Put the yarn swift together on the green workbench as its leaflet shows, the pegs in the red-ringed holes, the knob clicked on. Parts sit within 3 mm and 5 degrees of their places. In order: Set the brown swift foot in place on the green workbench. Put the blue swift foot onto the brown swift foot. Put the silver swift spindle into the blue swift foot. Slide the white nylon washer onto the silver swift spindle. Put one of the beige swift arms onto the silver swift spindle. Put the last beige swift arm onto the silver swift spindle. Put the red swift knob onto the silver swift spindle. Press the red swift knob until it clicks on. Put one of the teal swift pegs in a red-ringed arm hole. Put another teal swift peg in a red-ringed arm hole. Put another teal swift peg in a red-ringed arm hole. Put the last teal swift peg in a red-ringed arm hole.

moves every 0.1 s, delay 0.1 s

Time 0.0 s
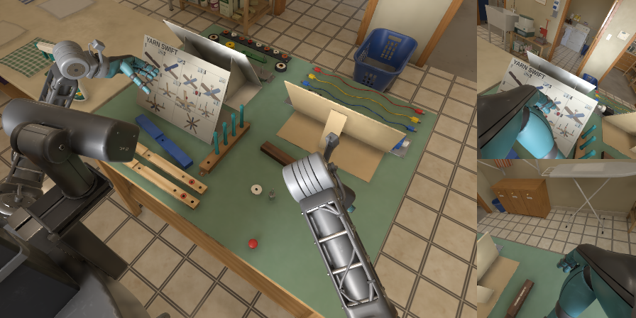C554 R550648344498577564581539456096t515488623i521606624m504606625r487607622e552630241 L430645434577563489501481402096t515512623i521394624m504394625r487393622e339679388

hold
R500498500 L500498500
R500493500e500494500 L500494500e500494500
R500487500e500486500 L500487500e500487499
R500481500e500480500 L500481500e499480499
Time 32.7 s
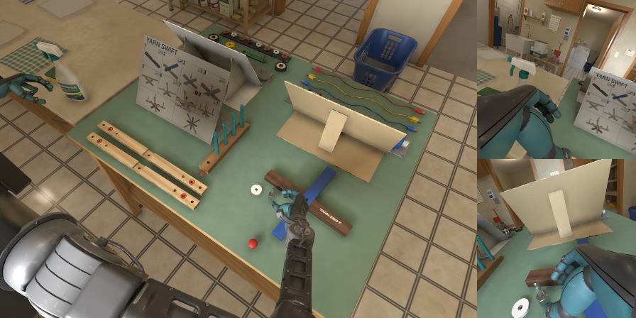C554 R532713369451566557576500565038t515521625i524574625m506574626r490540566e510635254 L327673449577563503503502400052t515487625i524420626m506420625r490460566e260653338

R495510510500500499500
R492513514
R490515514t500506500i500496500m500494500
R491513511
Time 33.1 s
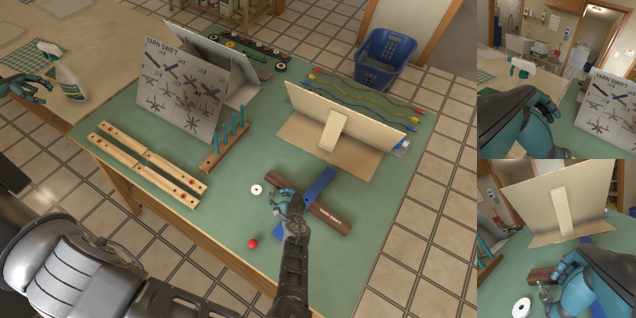C554 R530717373452567557576499565038t515521625i524574625m506574626r490540566e510639257 L327673449577563503503502400052t515487625i524420626m506420625r490460566e260653338

R493509508t500506500m500494500
R497504504t500505500i500496501m500494500 L500500500
Rt500505500i500496501m500494500
Rt500505500i500495500m500494500
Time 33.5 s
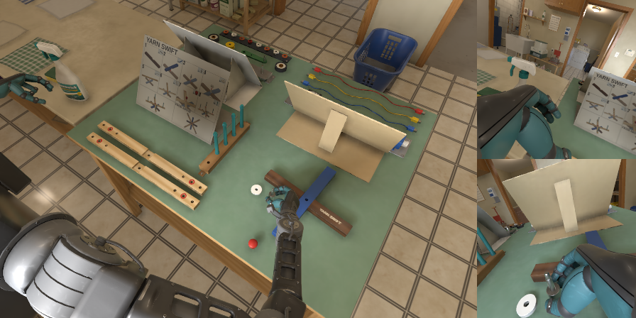C554 R527721376452567557576499565026t515527625i524569625m506567626r490540566e510642260 L327673449577563503503502400052t515487625i524420626m506420625r490460566e260653338

Rt499500500i500493500m500499500
Ri500493499
R499501500i500494500
Rt500506499i500498499m500496499
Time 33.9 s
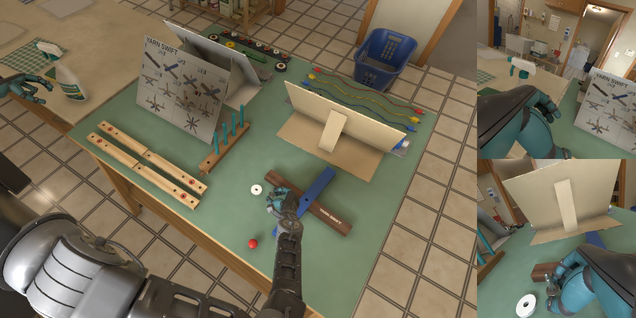C554 R527721376452567557576499565021t515528625i524563626m506564626r490540566e510642260 L327673449577563503503502400052t515487625i524420626m506420625r490460566e260653338

Rt501514497i499496499m500494498r500500498
Rt502520494i499494497m499491496r500500497
Rt502520493i498492497m499491496
Ri498491497m499490496r500500497
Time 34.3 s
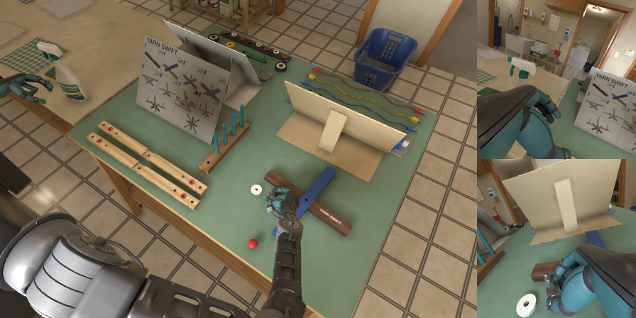C554 R527721376452567557576499565018t515529625i524562626m506563626r490540565e510642260 L327673449577563503503502400052t515487625i524420626m506420625r490460566e260653338

R500501499t501518494i498490497r500500497
hold
Rr500500497
R500501500
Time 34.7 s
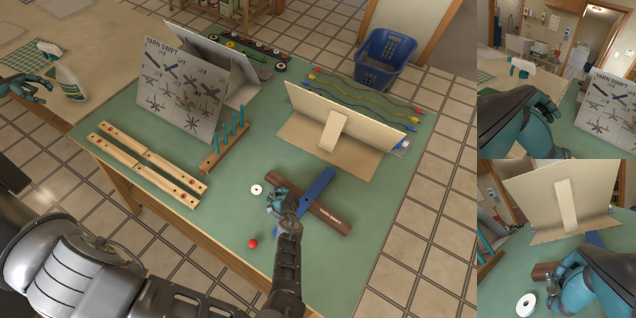C554 R527721376452567557576499565017t515530624i524562625m506563626r490540561e509643260 L327673449577563503503502400052t515487625i524420626m506420625r490460566e260653338

hold
R500496500r500501497
R500488499
R510478499500505499500
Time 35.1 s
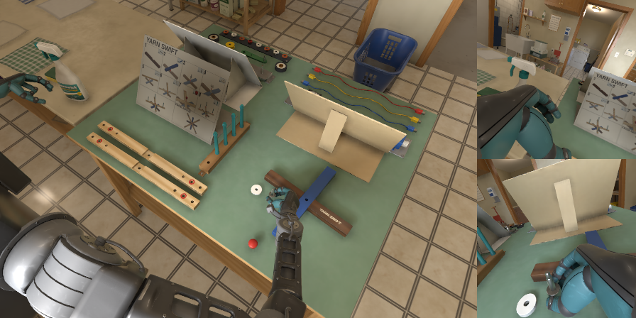C554 R527721376452567557576500565017t515530624i523562626m506563626r490541559e510642260 L327673449577563503503502400052t515487625i524420626m506420625r490460566e260653338

R527471498499514499500r500501499
R541467496497521499500e512462500
R550467494496526498500
R549477492495527498500
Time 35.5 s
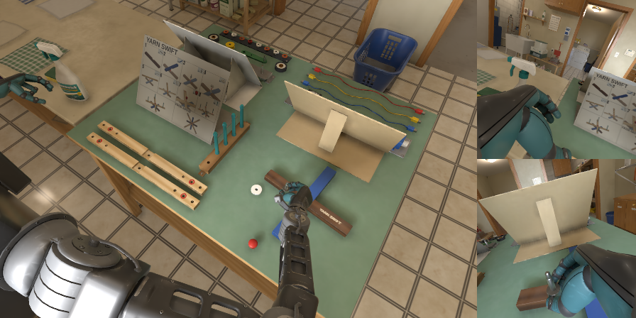C554 R540708375467569564589500547017t515530624i523562626m506563626r490542556e514630259 L327673449577563503503502400052t515487625i524420626m506420625r490460566e260653338

R542490494496523499500
R528507497498515499500
R512523499499507499500
R502525500
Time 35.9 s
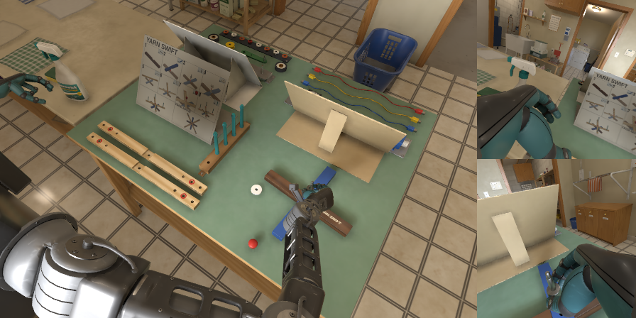C554 R557706373487573567598500519017t515530624i523562626m506563626r490542556e515626260 L327673449577563503503502400052t515487625i524420626m506420625r490460566e260653338

R500513500
R501503500
hold
hold
